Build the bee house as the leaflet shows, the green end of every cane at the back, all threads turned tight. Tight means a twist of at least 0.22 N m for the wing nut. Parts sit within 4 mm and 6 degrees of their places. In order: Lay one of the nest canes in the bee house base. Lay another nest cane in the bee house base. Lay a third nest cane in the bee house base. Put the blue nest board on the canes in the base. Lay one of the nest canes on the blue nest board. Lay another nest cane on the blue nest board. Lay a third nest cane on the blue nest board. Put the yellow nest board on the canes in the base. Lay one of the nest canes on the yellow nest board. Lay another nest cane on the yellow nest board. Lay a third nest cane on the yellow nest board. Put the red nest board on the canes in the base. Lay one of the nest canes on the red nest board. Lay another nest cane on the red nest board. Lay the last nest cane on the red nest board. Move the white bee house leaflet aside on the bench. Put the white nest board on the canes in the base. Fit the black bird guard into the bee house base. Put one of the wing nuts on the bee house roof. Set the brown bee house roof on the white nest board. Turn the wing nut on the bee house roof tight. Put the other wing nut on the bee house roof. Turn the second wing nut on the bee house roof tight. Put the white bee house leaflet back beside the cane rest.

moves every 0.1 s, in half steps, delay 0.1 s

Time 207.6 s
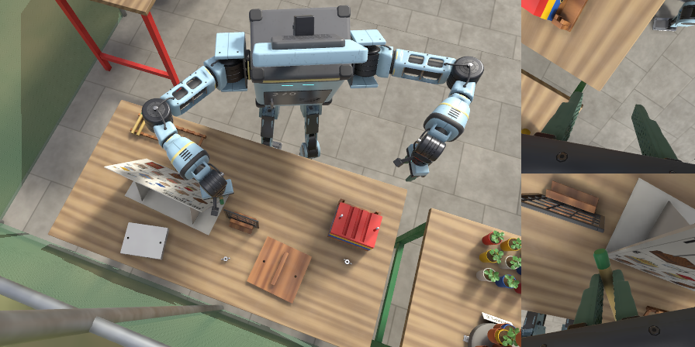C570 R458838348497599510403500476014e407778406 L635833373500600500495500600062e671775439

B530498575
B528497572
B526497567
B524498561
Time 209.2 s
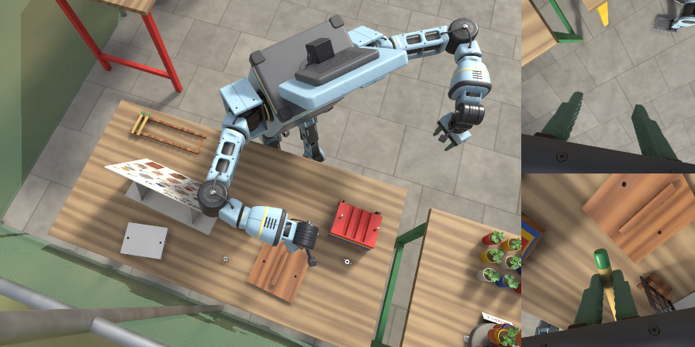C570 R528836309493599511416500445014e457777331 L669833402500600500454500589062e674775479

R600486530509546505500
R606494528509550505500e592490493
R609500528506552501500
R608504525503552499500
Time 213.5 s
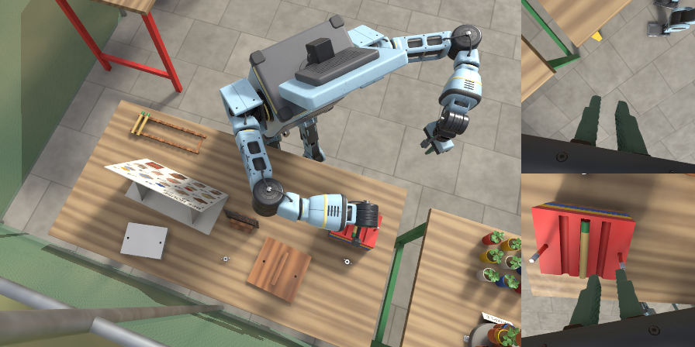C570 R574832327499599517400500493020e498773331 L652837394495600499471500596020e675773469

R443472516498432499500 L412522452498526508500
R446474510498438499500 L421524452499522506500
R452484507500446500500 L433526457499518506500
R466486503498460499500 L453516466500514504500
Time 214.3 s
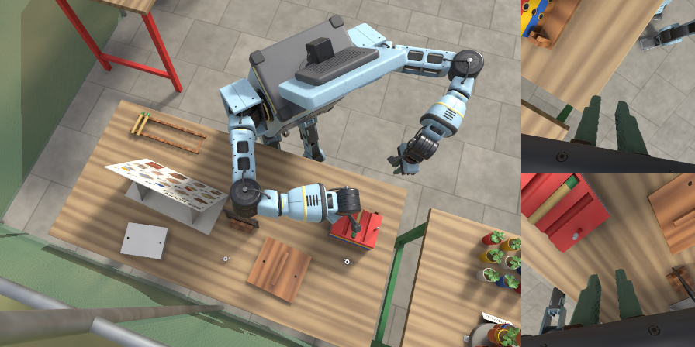C570 R556824331491599509430500429020e484769329 L625845378487599500498500600020e670772443

hold
hold
B500499497
B499497491
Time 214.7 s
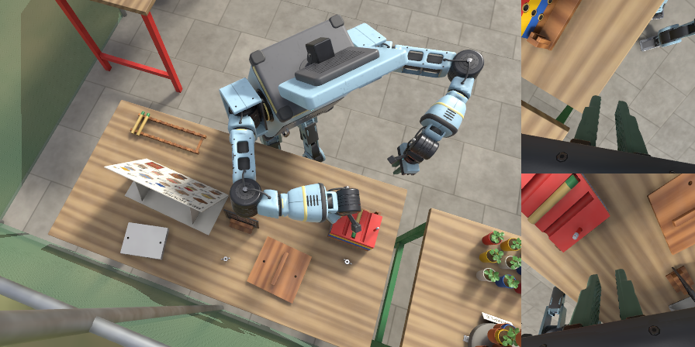C570 R555824331490599509430500429020e483769329 L625845378486599500498500600020e670772443

B498494484
R498500499 B497492478
B497490472
B496488465
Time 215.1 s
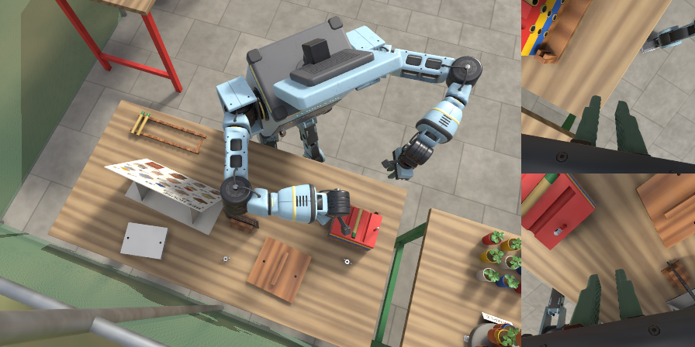C570 R547824329491599510426500433020e476769331 L618845373486599501503500600020e668772437

B495485459
B495483454
B494482449
B493480444
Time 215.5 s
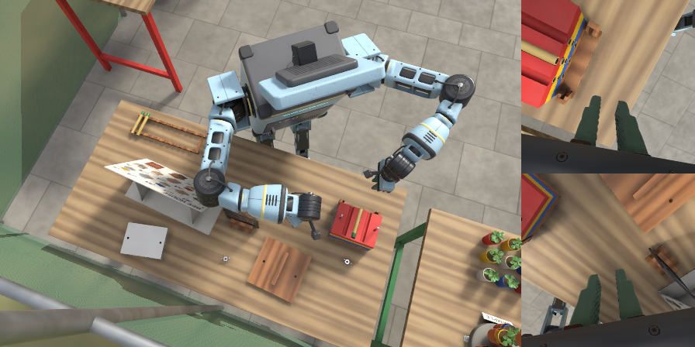C570 R524824328492599511418500443020e456769338 L600845361487599502516500599020e659772419

B493479439
B492477435
B491476431
B491474428
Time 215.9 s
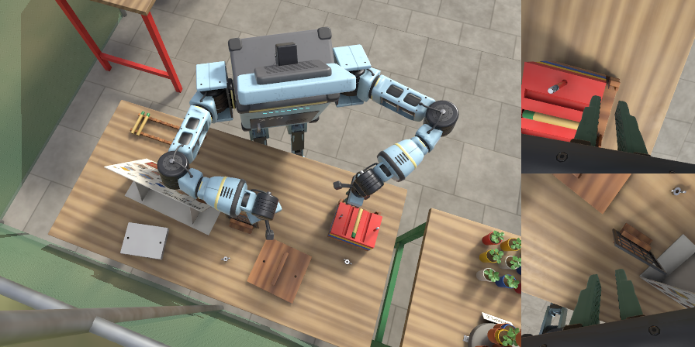C570 R491824330495599512408500460020e427769353 L572845348487599505535500594020e641772395

B490473425
B490473422
B490472420
B489471419
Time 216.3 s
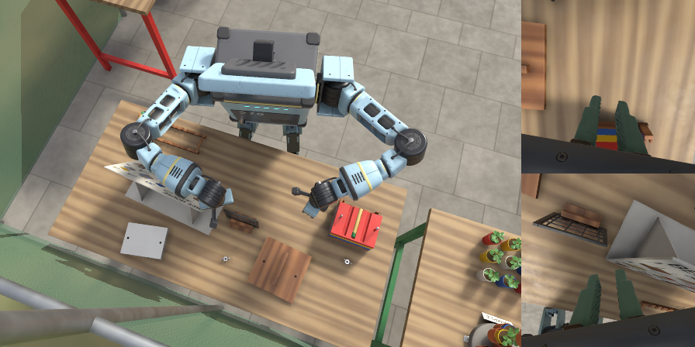C570 R446824344498599513401500486020e388769387 L530845340489599508559500581020e605772365

B489471418
B489471417
B489471417
B489471417
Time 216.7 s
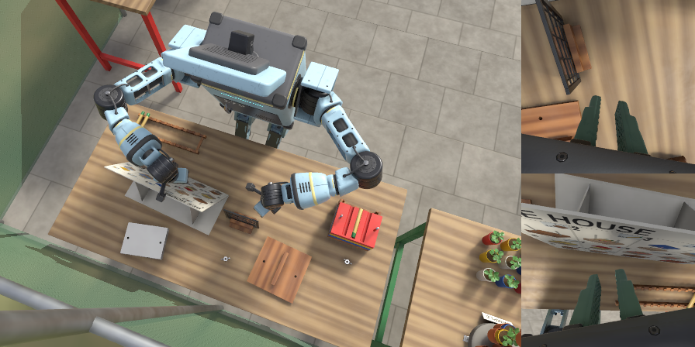C570 R409824369502599513401500511020e363769425 L488845344492599511577500563020e568772348

B490472418
B490472420
B490473422
B490473424
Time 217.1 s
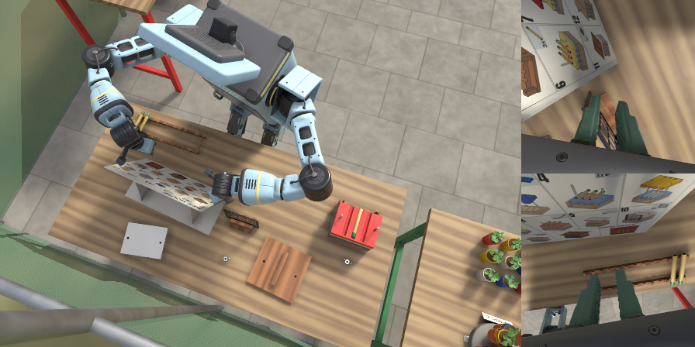C570 R383824396504599513406500533020e351769456 L455845354494599512589500545020e538772342

B491474427
B491476431
B492477435
B492478439
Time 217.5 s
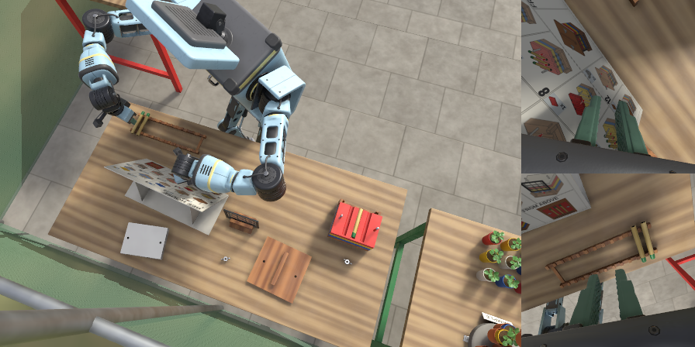C570 R361824434507599511416500555020e346770504 L421845375497599513598500522020e494772344

B493480443
B494482448
L501500498 B495484453
B495485459
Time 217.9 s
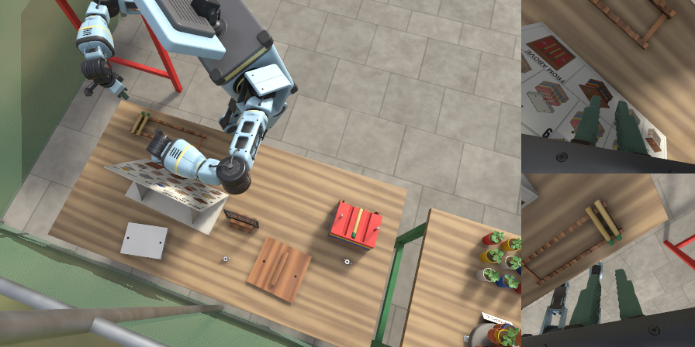C570 R353824458509599510425500567020e347769527 L404845392499599513600500507020e474772348

B496487465
B497490471
B497492477
B498494483
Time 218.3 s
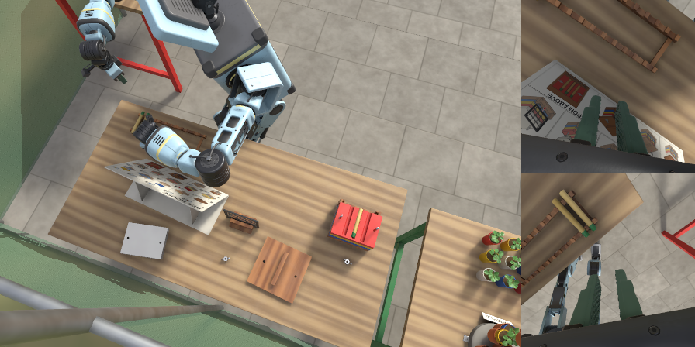C570 R350824477510599509433500574020e352769549 L392845405501599513600500496020e455772356

B499496490
B500499496
hold
hold
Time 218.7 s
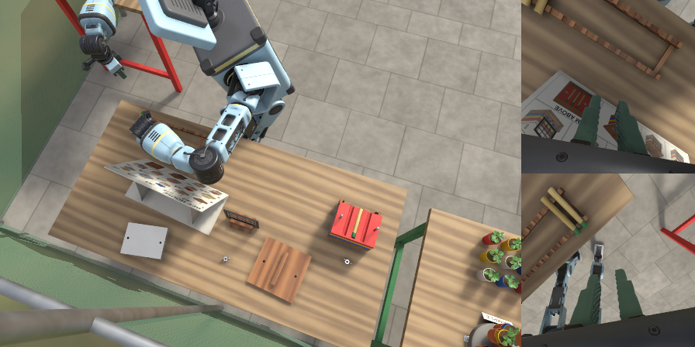C570 R349824480510599509435500576020e353769552 L391845407501599513600500494020e452772357

hold
hold
hold
hold
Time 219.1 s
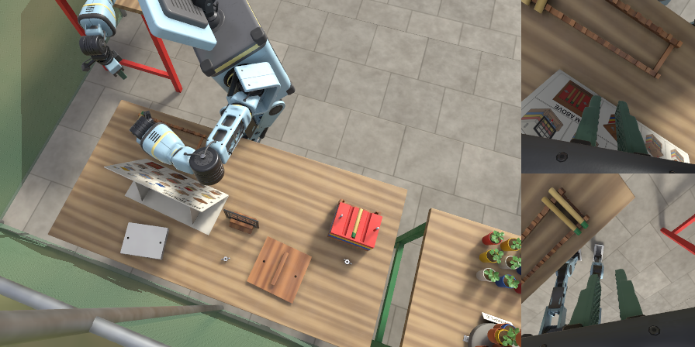C570 R349824480510599509435500576020e353769552 L391845407501599514600500494020e452772357

hold
R502498508500492500500 L492504509500502500500
R504494521499482502500 L483510522502506501500
R503490534496468502500 L470518540503510499500
R505488544496454502500 L458524557503512499500
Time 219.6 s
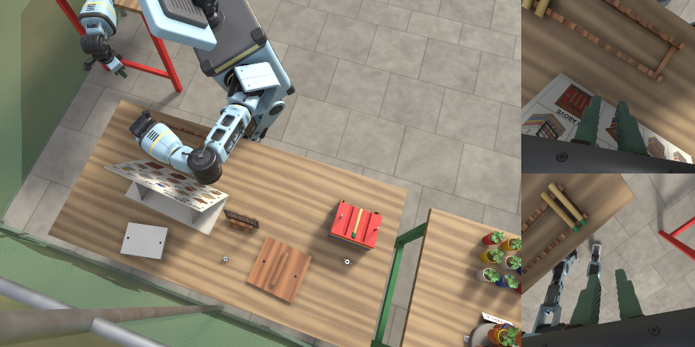C570 R350823483508599509428500569020e353769556 L388846410501599514600500491020e446773359

R502488552496444502500 L446532566503514499500
R499488557495440501500 L438538568504516500500e420518551
R499490557495438501500 L435540569504516500500
R499492557495438501500 L433540568502514501500
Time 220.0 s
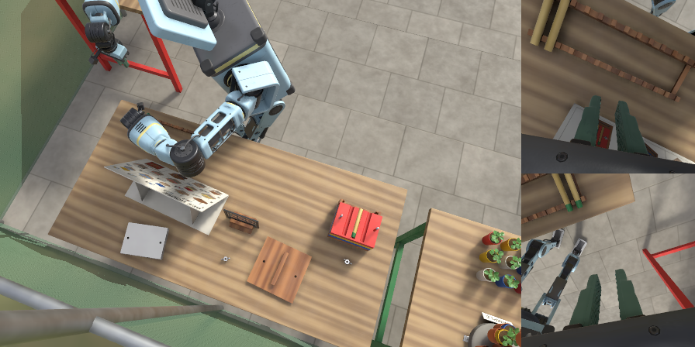C570 R350820494503600507405500532020e355770569 L376854425504599517598500480020e429777370

R499494557493438500500 L434542566502512501500
R498492556493440500500 L434542563502512501500
R498494552494444499500e523506560 L438538556502512501500
R498496543495452497500 L446534550502510501500
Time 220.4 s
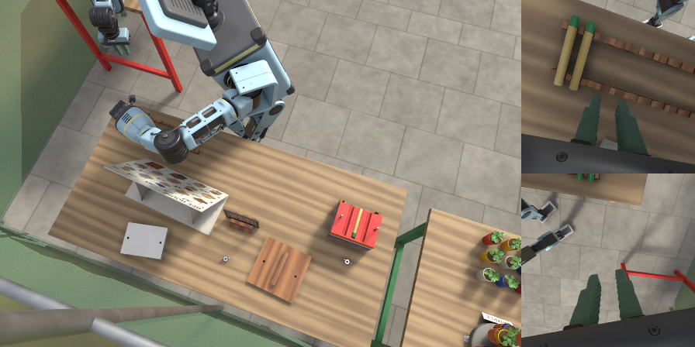C570 R350819505499600503400499492020e359773580 L363862438506598518596500471020e417784382

R500496532497464498500 L460524537502508501500
R501496522498478499500 L474516525
R500498512500490500500 L487508511499502502500
R501500503
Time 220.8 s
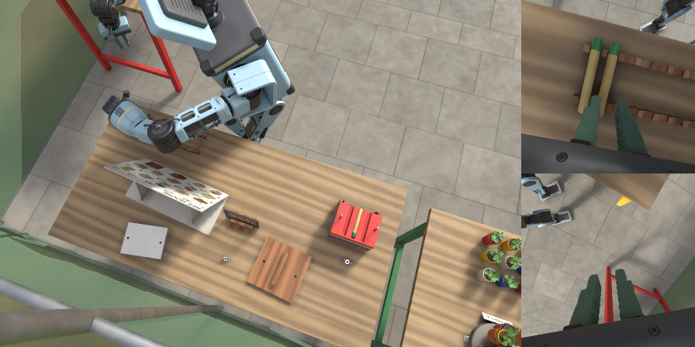C570 R350818513500600500407500463020e363774589 L354868447507598518594500466020e409790394

L499500497500500500500
hold
hold
L502512501
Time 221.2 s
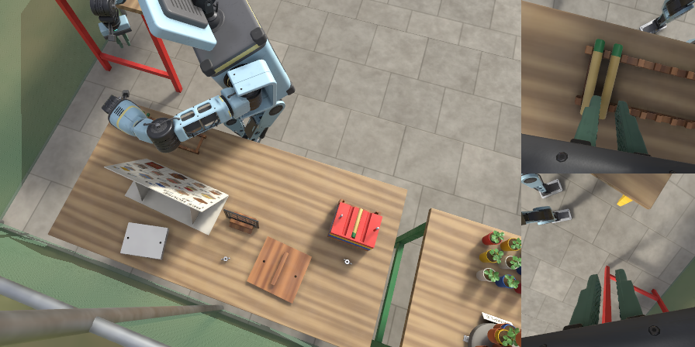C570 R350818513500600500407500463020e363774589 L353868447507598518594500465020e409790394

L502528501
L502546504
L502556504500502500500
L501550503
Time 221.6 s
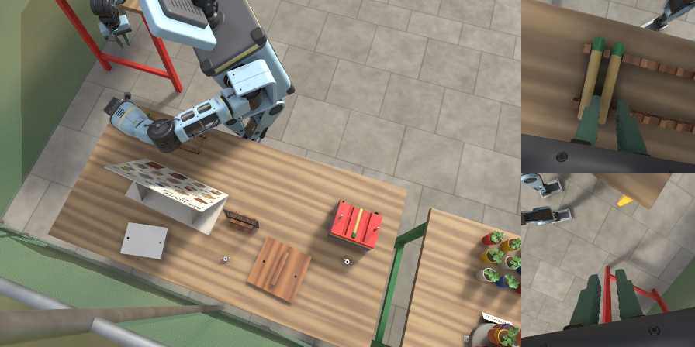C570 R350818513500600500407500463020e363774589 L354874447507598518594500465020e409794395

L499534502
L500518500e499502506
hold
hold
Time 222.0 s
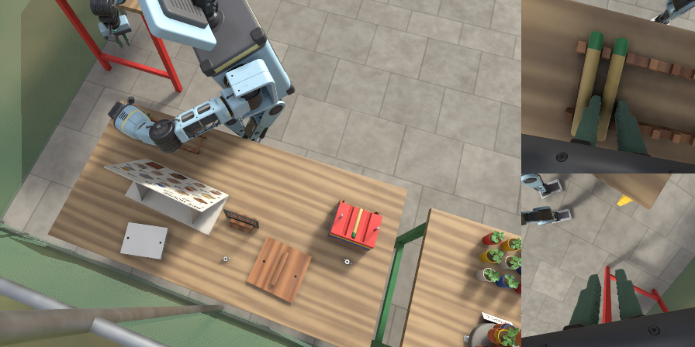C570 R350818513499600500407500463020e363774589 L354882448507598518593500464020e409798397

hold
L500500500500500500480
hold
hold
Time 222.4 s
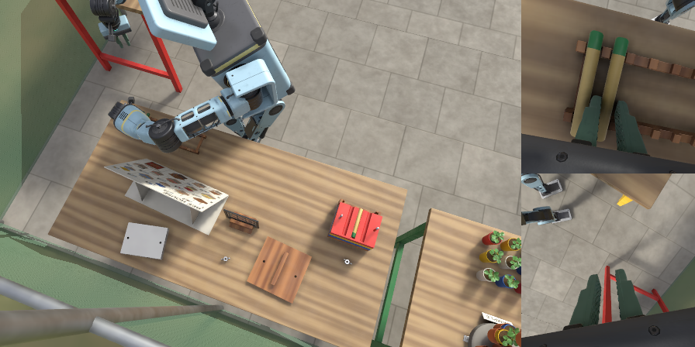C570 R350818513500600500407500463020e363774589 L354882448507598518593500464014e409798397

hold
L500498500
L500486500
L501470498500498500500
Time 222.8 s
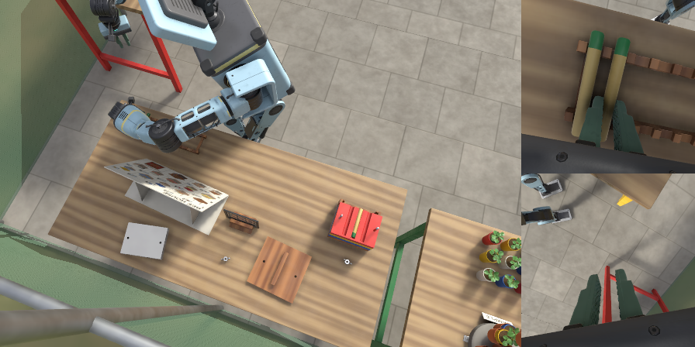C570 R350818513500600500407500463020e363774589 L354882448507598518593500464014e409798397

L505452482502492501500
L510442462503482499500
L516440440504472498500
L520442424506466497500
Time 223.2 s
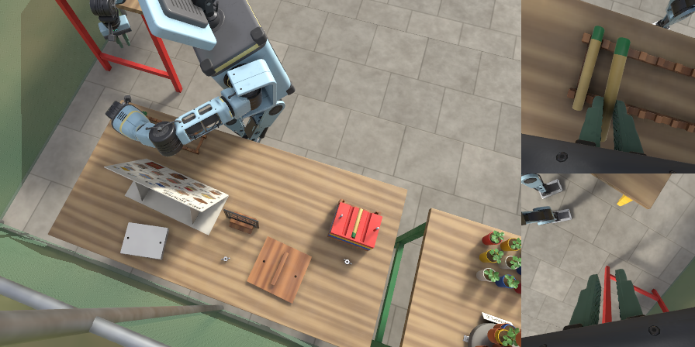C570 R350818514500600500407500463020e363774589 L356869440504598520597500477014e414790387

L522444418507462500500
L524448417505460499500
L524448417505458499500
L524446417504458500500e568464442
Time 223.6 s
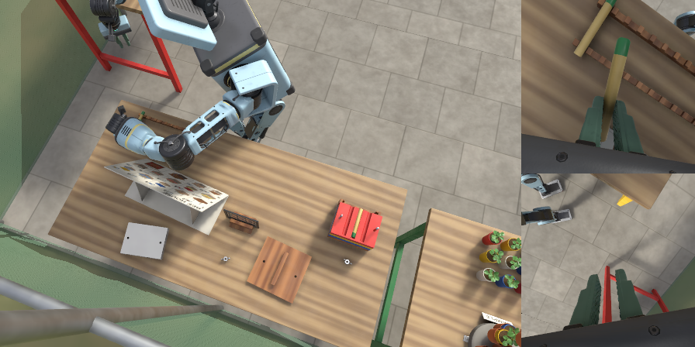C570 R350818513500600500407500463020e363774589 L361857421498597525600500508014e427783371

L528444419503458499500e568462449
L533444422503458499500e573466454
L537442424501456498500
L537442427500456500500
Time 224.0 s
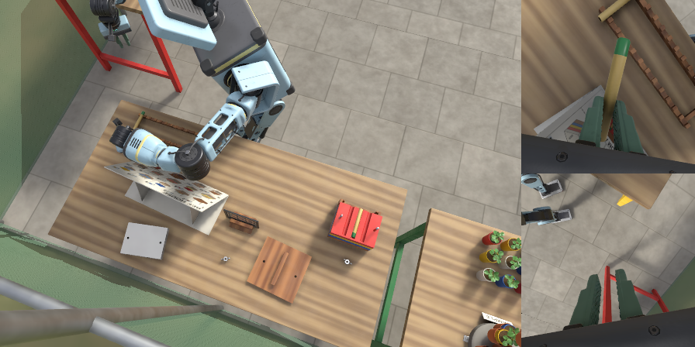C570 R350818513500600500407500463020e363774589 L368844404489596524592500540014e444775360

L535450430498458499500
L532458436499460497500
L524472449499470497500
L514486467500482500500
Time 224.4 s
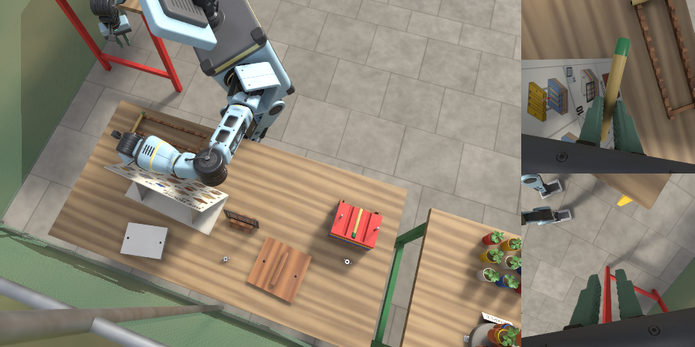C570 R350818513500600500407500463020e363774589 L375835391484597520577500563014e455772356

L507496483500492500500
hold
hold
hold
B499501503
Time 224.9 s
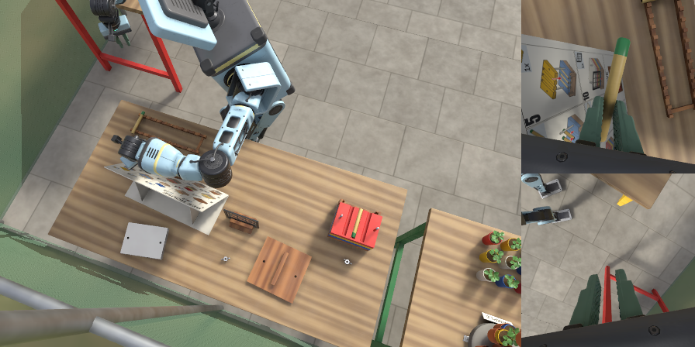C570 R350818513500600500407500463020e363774589 L376835388483597519574500568014e459772354

B497502510
B494504521
B490507532
B486509542
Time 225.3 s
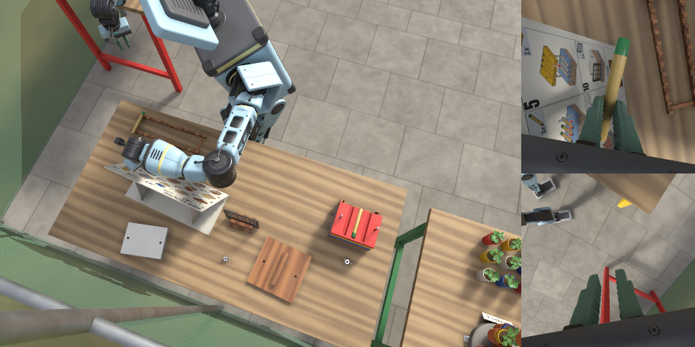C570 R350818509500600500408500460020e361774585 L381835385482597519572500570014e465772354

B483511551
B481513559
B479514565
B477514570
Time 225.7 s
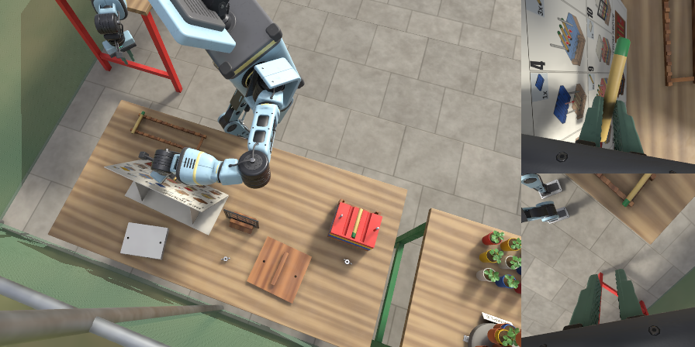C570 R358818490500600500415500447020e357774567 L407835371479597516560500580014e495772354

B476515574
R501500503 B475515577
B475515577
B476515576
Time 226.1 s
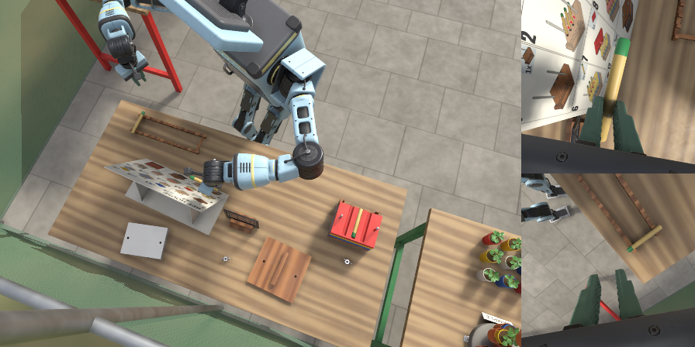C570 R377818461500600500432500427020e357774531 L455835358476597510538500593014e550772366

B477515573
B478514569
B479513564
B481512557
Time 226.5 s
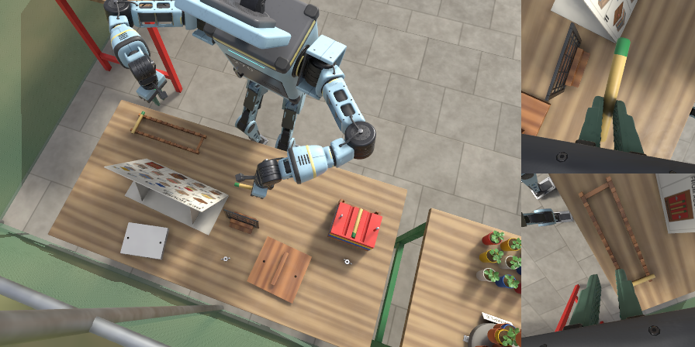C570 R396818442500600500447500415020e361774510 L492835357474597505519500598014e579772380

B484510548
B488508539
B491506529
B495504519
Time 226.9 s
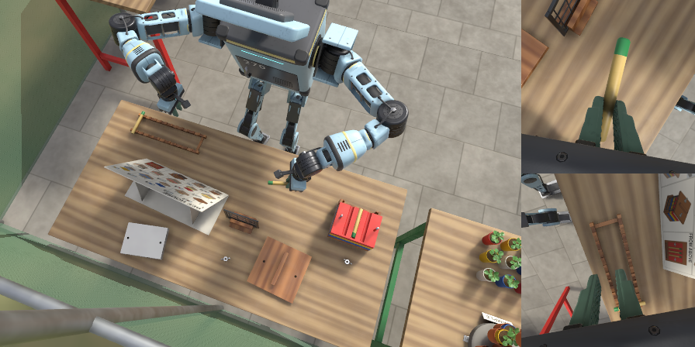C570 R414818431500600500461500408020e369774493 L522834361474597501504500600014e604772397

hold
hold
hold
hold
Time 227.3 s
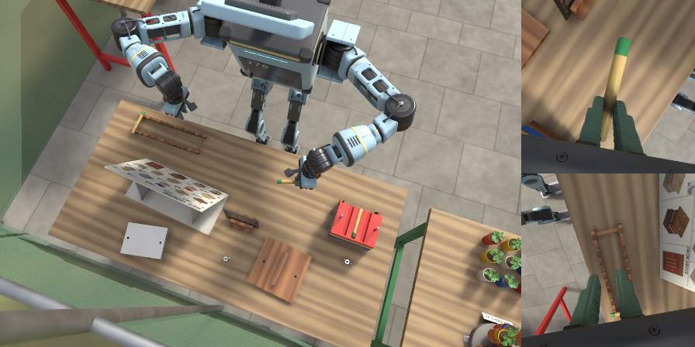C570 R417818428500600500464500407020e370774489 L527835362474597500500500600014e608772401

hold
hold
hold
hold
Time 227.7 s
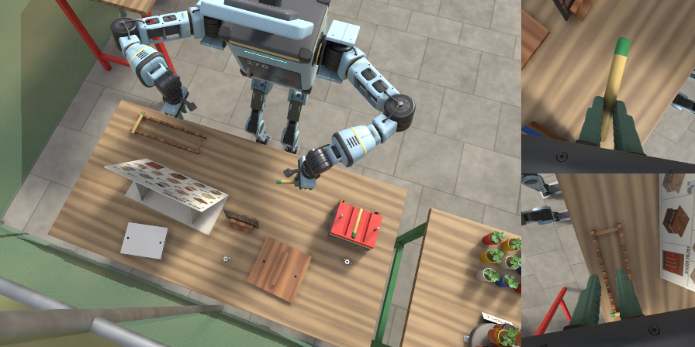C570 R417818428500600500464500407020e370774489 L528834363474597500500500600014e608772401

L510498494500494500500
L526494487498484499500
L550492478499474497500
L569494468501464498500
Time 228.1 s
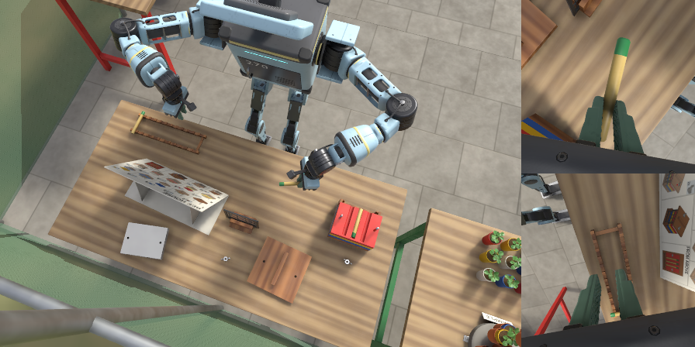C570 R417818428500600500464500407020e370774489 L533833360475597497489500599014e612772403

L584502458501458498500
L592506452502454497500e536508525
L595508451502452497500e533502526
L595506451501452498500
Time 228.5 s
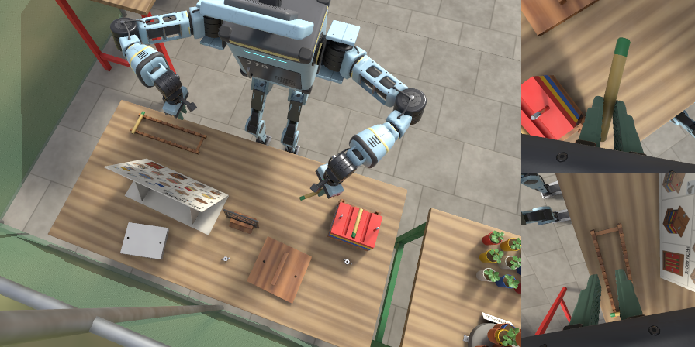C570 R417818428500600500464500407020e370774489 L550834351479597491460500592014e618774407

L594508453501454498500
L595506451501454498500
L595508451502454497500
L594508453502454497500
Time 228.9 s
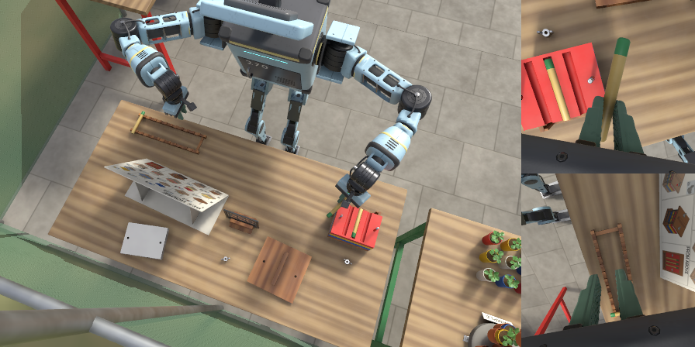C570 R417818428500600500464500407020e370774489 L574836339485598485427500569014e625776412

L594510453501454498500e504500505
L592514456501454498500
L575526462501464498500
L553542473501474498500
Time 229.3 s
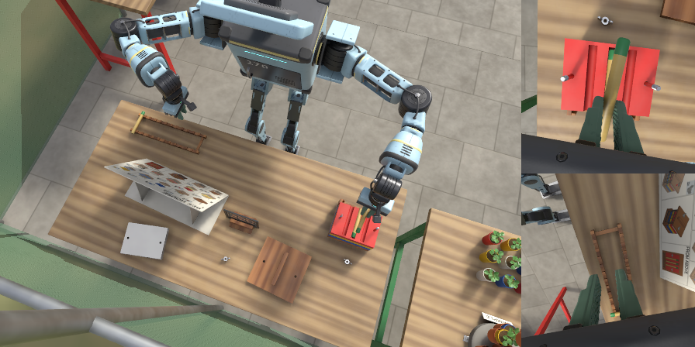C570 R417818428500600500464500407020e370774489 L594840330492598482409500541014e624777412

L526542483501486498500
L506532494
L498518499
hold
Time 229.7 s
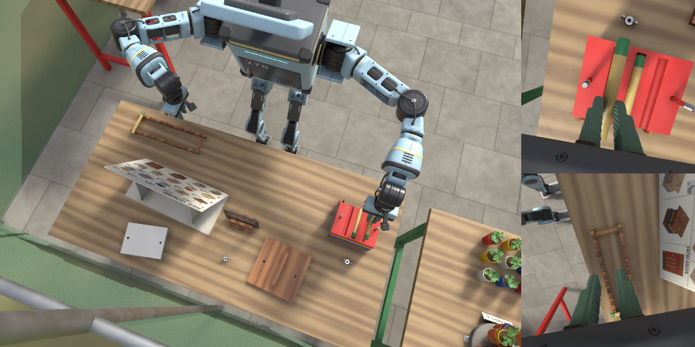C570 R417818428500600500464500407020e370774489 L597846328494598482407500536014e623779410

hold
hold
L501510503
L500524504
L500542504
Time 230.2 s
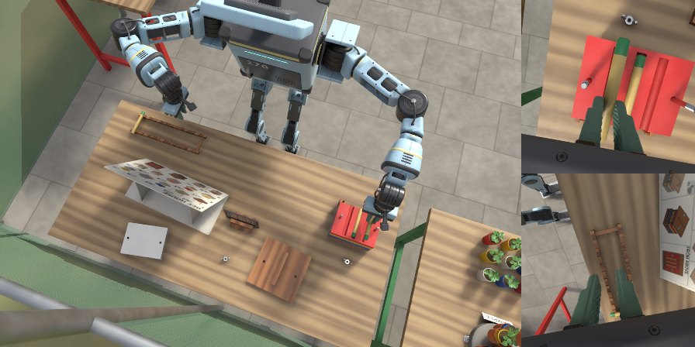C570 R417818428500600500464500407020e370774489 L597848328494598482407500536014e623780410

L500550504
L500544504
L501530503
L499514502
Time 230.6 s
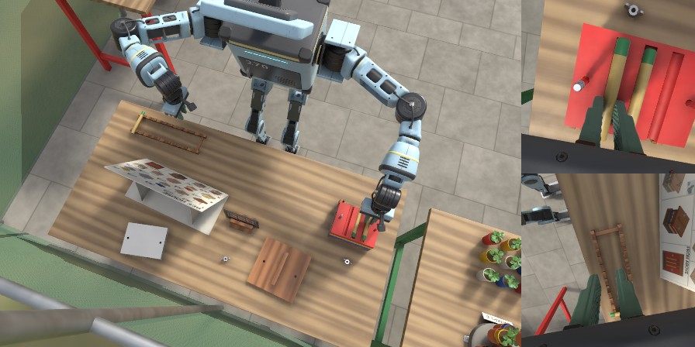C570 R417818428500600500464500407020e370774489 L597857329494598482407500536014e623783410

hold
hold
hold
L501500498500500500510
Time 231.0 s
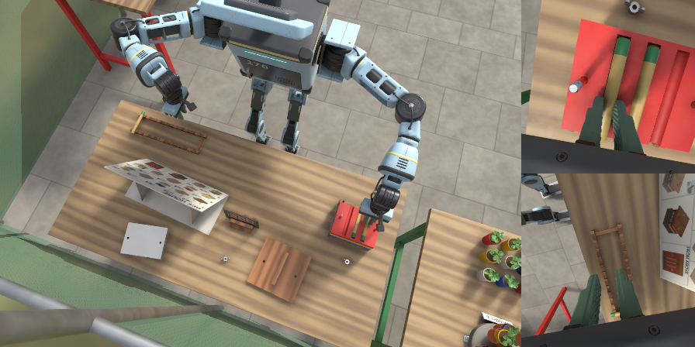C570 R417818428500600500464500407020e370774489 L597859329494598482407500536014e623784410

L501500498500500500506
L500500500
hold
L500494500
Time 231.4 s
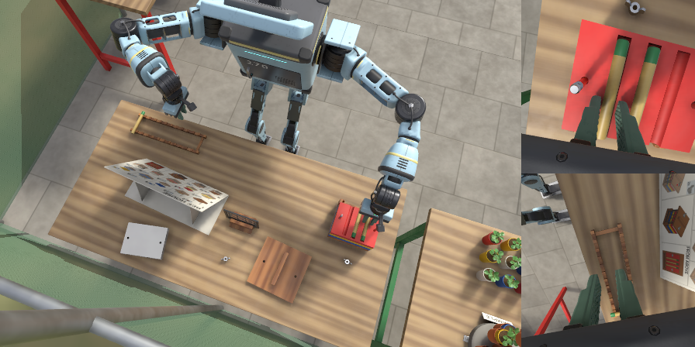C570 R417818428500600500464500407020e370774489 L597859329494598482407500536020e623784410

L500480500
L500460500
L499442502e505474507
R492506502500506500500 L496430507500506500500e509474512
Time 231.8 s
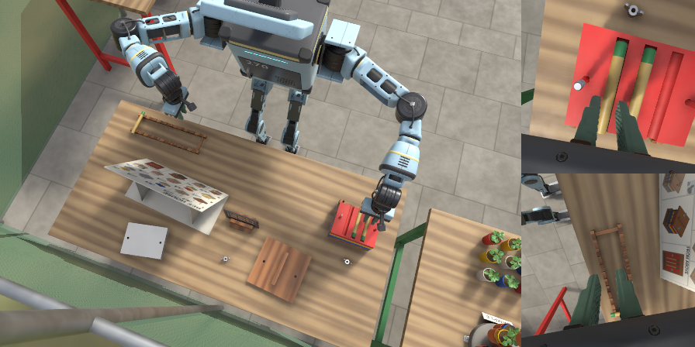C570 R417818428500600500464500407020e370774489 L597854329494598482407500536020e624782411

R474518506501516503500 L489428515503516499500e509480512
R450534511503528506500 L480444527504530498500e511486513
R428548516505542507500 L470470540504544498500e512492511
R415556520505552507500 L466486547505550496500
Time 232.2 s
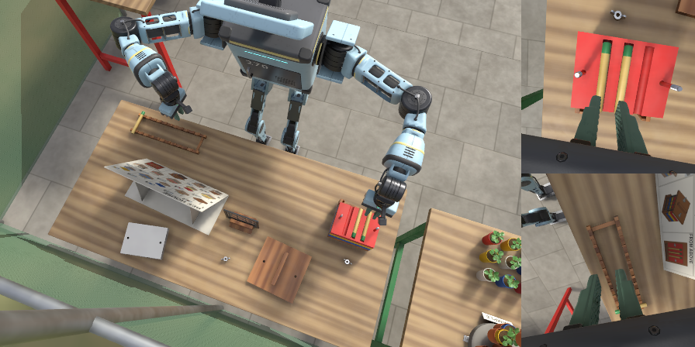C570 R409823430497600502450500414020e368777495 L594839334492599485414501551020e627777414

R412560521507554508500 L465494549506552494500
R412560521508554509500 L465494549506552494500
R413558519509552508500 L465494549506552494500
R415558520510552506500 L465494549506554494500
